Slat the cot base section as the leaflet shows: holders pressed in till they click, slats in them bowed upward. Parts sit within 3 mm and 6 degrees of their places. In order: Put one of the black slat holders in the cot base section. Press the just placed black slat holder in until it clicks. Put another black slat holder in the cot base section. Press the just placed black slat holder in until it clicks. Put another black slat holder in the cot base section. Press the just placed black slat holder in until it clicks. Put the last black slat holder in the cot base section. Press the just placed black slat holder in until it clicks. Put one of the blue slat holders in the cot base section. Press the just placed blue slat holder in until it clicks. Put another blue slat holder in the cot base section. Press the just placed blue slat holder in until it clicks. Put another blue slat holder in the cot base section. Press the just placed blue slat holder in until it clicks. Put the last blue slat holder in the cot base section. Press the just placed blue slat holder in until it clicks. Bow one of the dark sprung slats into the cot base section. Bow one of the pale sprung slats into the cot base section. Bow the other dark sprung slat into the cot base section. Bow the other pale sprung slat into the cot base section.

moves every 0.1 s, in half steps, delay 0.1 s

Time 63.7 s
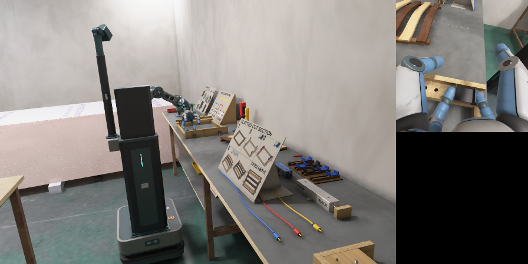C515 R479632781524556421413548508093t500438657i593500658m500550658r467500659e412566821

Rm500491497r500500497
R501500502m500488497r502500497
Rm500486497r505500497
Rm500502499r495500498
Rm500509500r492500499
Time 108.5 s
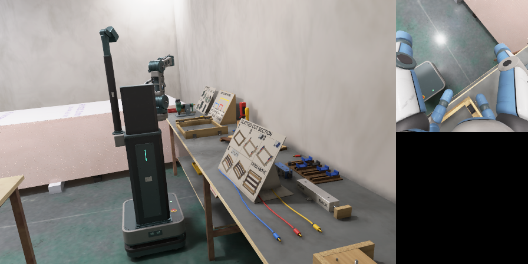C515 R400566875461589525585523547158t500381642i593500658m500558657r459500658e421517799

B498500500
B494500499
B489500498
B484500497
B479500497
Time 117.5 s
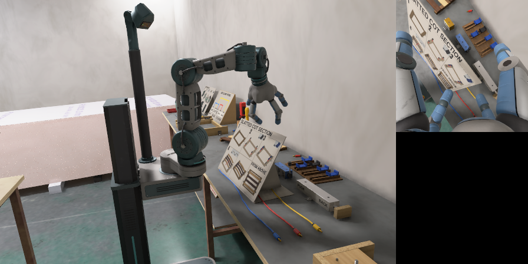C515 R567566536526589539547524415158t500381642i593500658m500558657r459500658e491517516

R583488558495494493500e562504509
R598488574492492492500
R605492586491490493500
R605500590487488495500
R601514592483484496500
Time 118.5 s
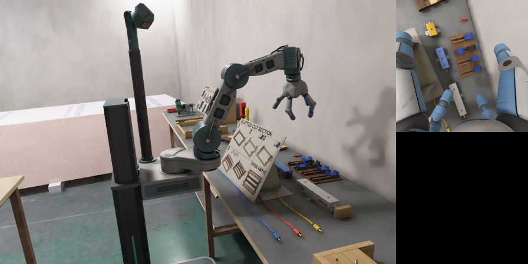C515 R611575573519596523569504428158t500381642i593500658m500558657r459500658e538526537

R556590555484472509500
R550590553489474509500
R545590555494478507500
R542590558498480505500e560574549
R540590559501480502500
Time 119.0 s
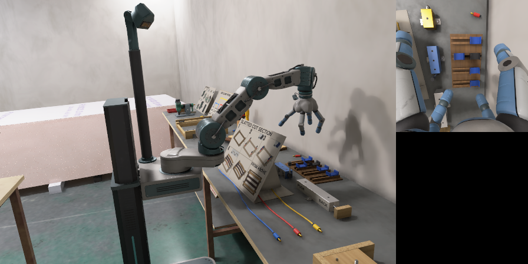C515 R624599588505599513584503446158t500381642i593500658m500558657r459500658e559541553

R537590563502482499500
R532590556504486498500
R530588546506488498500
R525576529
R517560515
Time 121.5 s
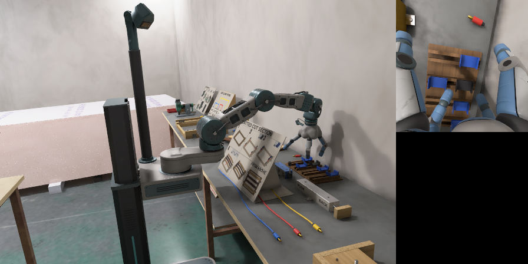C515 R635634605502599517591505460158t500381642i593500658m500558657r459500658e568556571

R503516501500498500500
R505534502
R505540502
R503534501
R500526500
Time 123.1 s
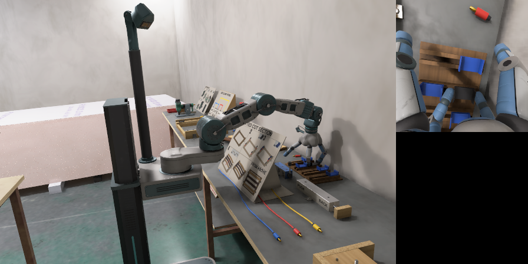C515 R636644605502599516592505461150t500381642i593500658m500551658r464500659e570561572

Rm500485497r517500495
Rm500482497r517500494
Rm500481496r515500494
Rr513500495
hold
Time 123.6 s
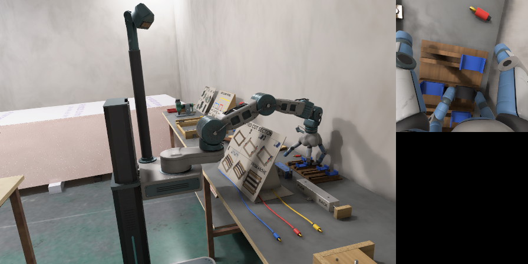C515 R636644605502599516592505461151t500381642i593500658m500551658r467500658e570561572

hold
R500478500
R500454500
R500430500
R497418499498500501500
R492410492496500502500
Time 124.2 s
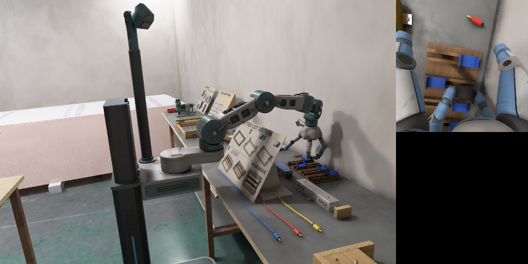C515 R636633605502599516592504461151t500381642i593500658m500551658r468500658e569558571

R483408485496502502500
R467410468492508501500e469436483
R451410456488510503500e448412474
R438410446486512504500e437412470
R434410441486514504500e433424470
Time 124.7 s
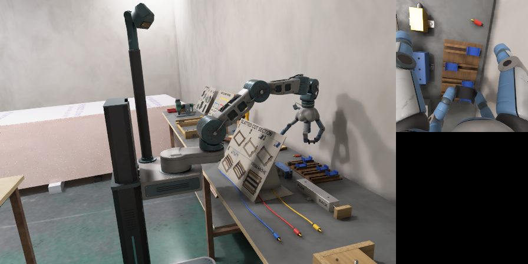C515 R629609598502600510590502456151t500381642i593500658m500551658r468500658e562545568

R430412436489516505500
R425412430489516505500
R421420425491518504500
R415428421493518503500
R411438416495520504500
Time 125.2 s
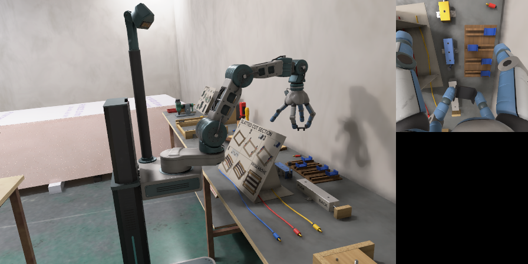C515 R609587580501600501582499443151t500381642i593500658m500551658r468500658e542527558

R409450412499520503500
R410468410503520501500e407470428
R410482410506520500500e404480427
R407496409510520498500e399488434
R406514409513520495500e392494444
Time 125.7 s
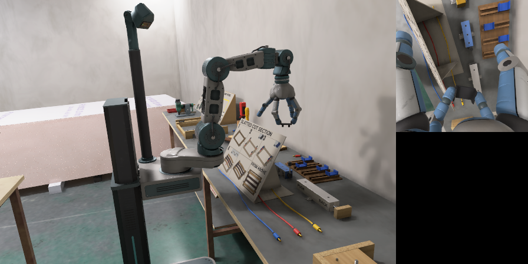C515 R586577557503600502570500429151t500381642i593500658m500551658r468500658e517517542

R414526419513518495500e399500456
R431528434513516495500
R455524454511510495500
R470516469507506497500
R484510483504504498500
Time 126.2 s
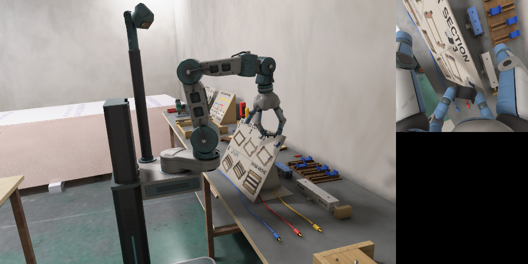C515 R568582540510599512561504420151t500381642i593500658m500551658r468500658e493517532

hold
hold
hold
hold
B500500501
B498500506
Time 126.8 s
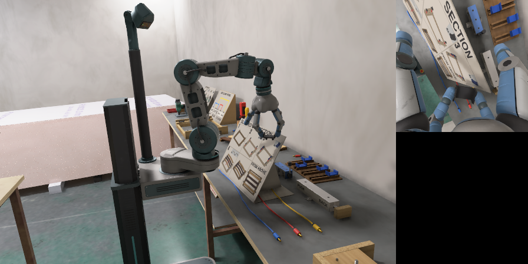C515 R567583538510599513560504420151t500381642i593500658m500551658r468500658e490518531

B495500514
B491500524
R498498501 B488500532
B486499539
B484499546
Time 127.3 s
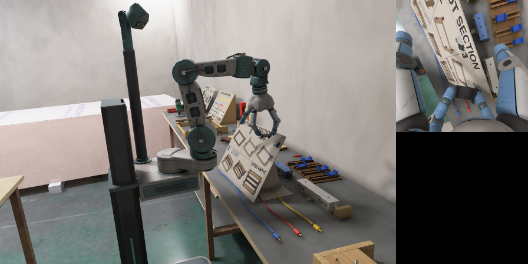C515 R563583546509599514566504425151t500381642i593500658m500551658r468500658e488518533

B481499553
B478499559
R498500500 B476499565
B475498569
R500500502 B473498574
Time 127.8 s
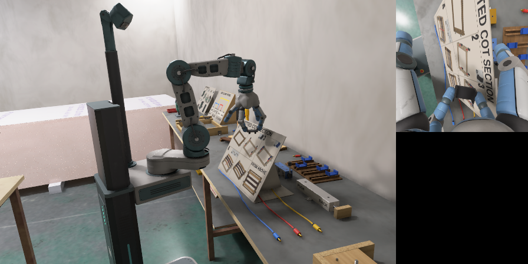C515 R550583567506599515581504441151t500381642i593500658m500551658r468500658e481518537

B472498576
B471498578
B471498580
B470498581
B470498582
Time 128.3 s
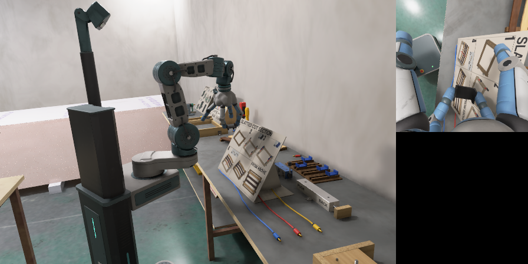C515 R526583590501599516595504468151t500381642i593500658m500551658r468500658e469518540

B471498581
R500500500 B472498579
B472498575
B473498572
B475498567
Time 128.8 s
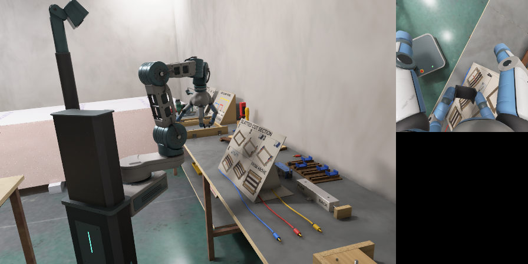C515 R496583603496599516600504497151t500381642i593500658m500551658r468500658e456518539

B478498562
B480498555
B482499549
R501500498 B484499542
B487499536
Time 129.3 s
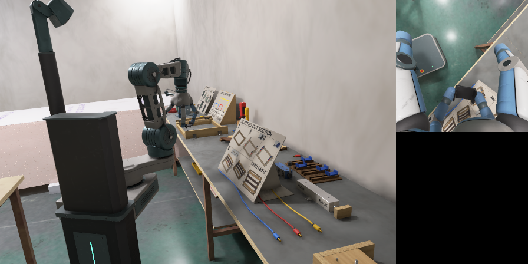C515 R473583608493599515598504519151t500381642i593500658m500551658r468500658e447518536

B490499528
R501500501 B493499519
B496499511
R503500500
hold
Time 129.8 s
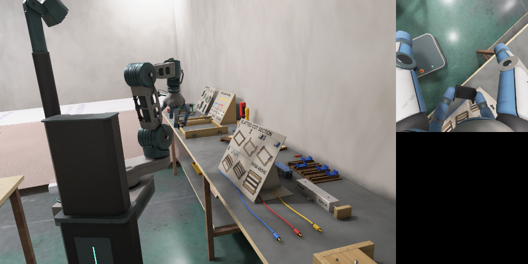C515 R465583608492599514596504527151t500381642i593500658m500551658r468500658e444518534

hold
hold
B500500500
B502500501
B507500502
B513500504
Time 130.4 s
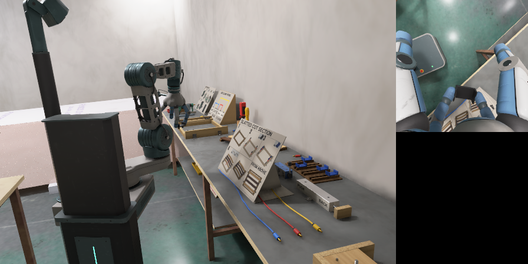C515 R465583608492599514596504527151t500381642i593500658m500551658r468500658e444518534

B519500507
B525500511
B531501513
B537501515
B542501515
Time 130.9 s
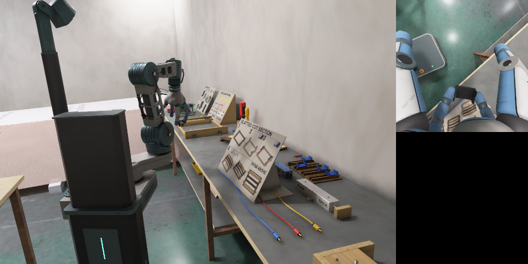C515 R464583622491599514596504529151t500381642i593500658m500551658r468500658e445518546

B546501515
B550501516
B555501517
B559502519
B563502519
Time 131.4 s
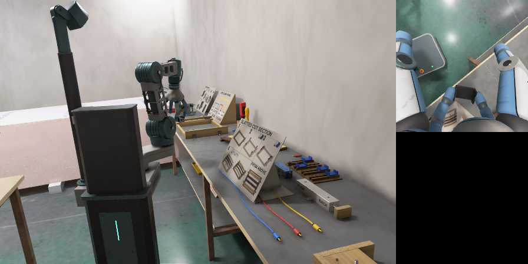C515 R460583652491599514594504534151t500381642i593500658m500551658r468500658e445518573

B565502518
B568502518
B570502519
B571502518
B572502519
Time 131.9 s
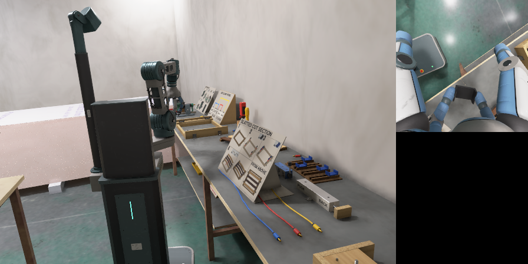C515 R453583693490599513591504541151t500381642i593500658m500551658r468500658e444518612

B573502520
B573502519
B573502519
B572502518
B570501518
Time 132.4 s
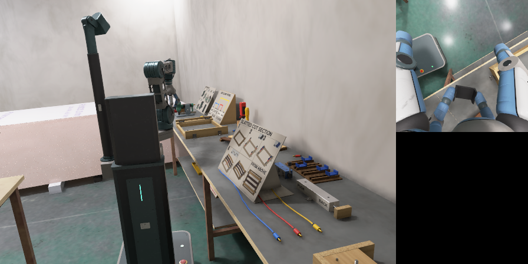C515 R441583735489599512587504549151t500381642i593500658m500551658r468500658e439518654

B568501518
B566501519
B563501518
B559501516
B555501516
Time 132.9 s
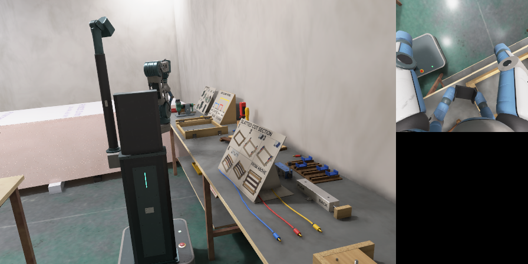C515 R428583772488599511584504554151t500381642i593500658m500551658r468500658e431518692

B552501514
B548501512
B542501511
B537501510
B532501508
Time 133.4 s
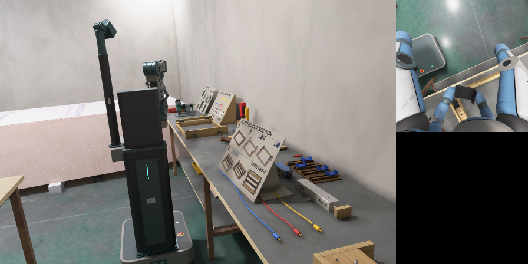C515 R417583799487599510581504559151t500381642i593500658m500551658r468500658e424518720

B526501506
B520500504
B514500503
B508500503
hold
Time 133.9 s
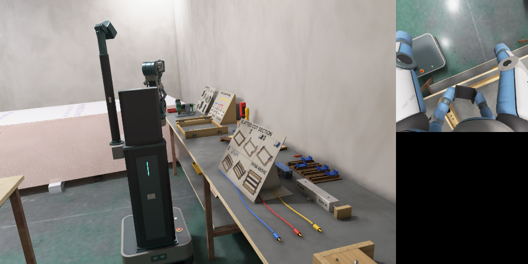C515 R412583811487599510580504560151t500381642i593500658m500551658r468500658e420518733

hold
hold
hold
hold
hold
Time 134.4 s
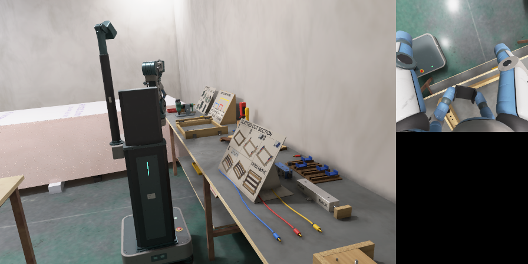C515 R412583811487599510580504560151t500381642i593500658m500551658r468500658e420518734

R529510497500508500500
R561520495500516500500
R594530492500522500500
R615538490500528500500
R625542488500532500500
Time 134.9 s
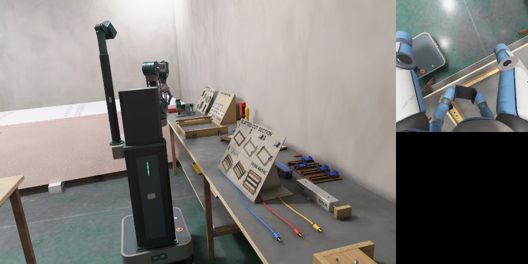C515 R426588810488599512586504551151t500381642i593500658m500551658r468500658e421518733

R629540489500532500500
R629540489499532498500
R627542489501532497500
R627542488501532497500
R627540488501532497500
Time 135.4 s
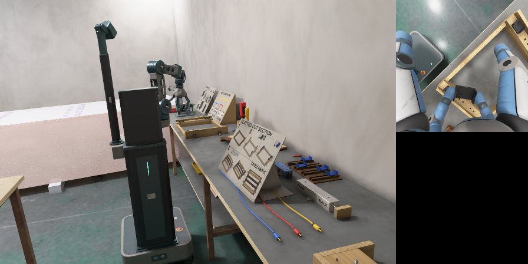C515 R460599807491599514597505524151t500381642i593500658m500551658r468500658e429517738

R627540489499532498500e568506529
R627540489499532498500
R629542489502532499500
R627542489502532499500
R627540489501532497500
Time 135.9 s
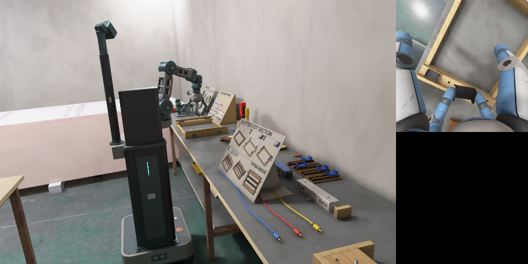C515 R493610804495599516600506496151t500381642i593500658m500551658r468500658e447519746

R627540489501532497500
R627542489501530497500
R620546488499530498500
R591548491501522497500
R555548497501514497500
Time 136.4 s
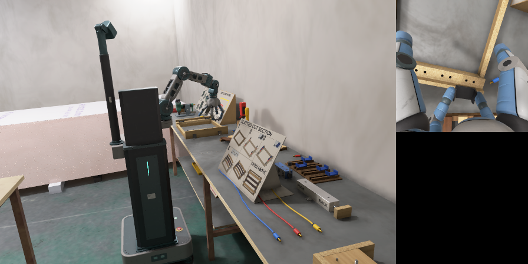C515 R525621801499599516595506469151t500381642i593500658m500551658r468500658e468530752

R526538500
R509528501
R503514501
hold
hold
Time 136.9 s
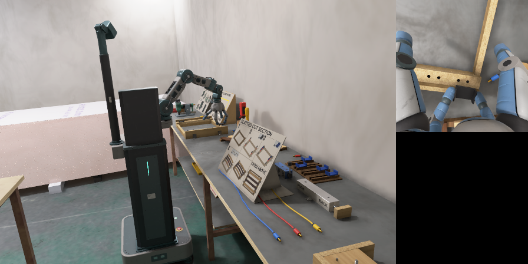C515 R531629801501599516594505465151t500381642i593500658m500551658r468500658e475535754

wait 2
R494510511500496500500
R489520520499492498500
R492526516
R496522506
R500516500500500500500
